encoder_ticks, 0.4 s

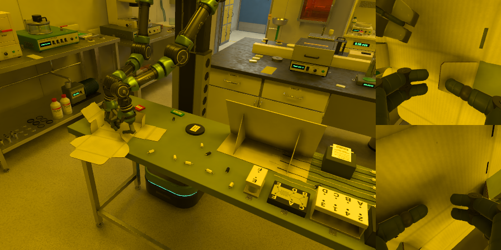R joints -12 7 75 -15 -74 -65, 551 -93 864, 28 46 -84, 2 87 49, 31, tips 0 -23 127, 12 25 130, -12 25 130. L joints -21 32 44 -14 -85 -55, 606 -2 889, 8 -39 -92, -18 90 -40, 23, tips 0 18 129, 12 -22 130, -12 -22 130. Torso joints 793. Base. Camera 1391 814 1608, -75 -41 -52, -50 87 4
1913,2129,2905,1880,1211,1308,31,0,-23,127,12,25,130,-12,25,130,1811,2417,2547,1891,1077,1418,23,0,18,129,12,-22,130,-12,-22,130,793,0,0,2048

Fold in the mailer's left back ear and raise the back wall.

1919,2131,2875,1893,1236,1304,56,0,-49,135,12,25,131,-12,25,131,1842,2375,2620,1833,1021,1382,4,0,7,124,12,-13,128,-12,-13,128,792,0,0,2048
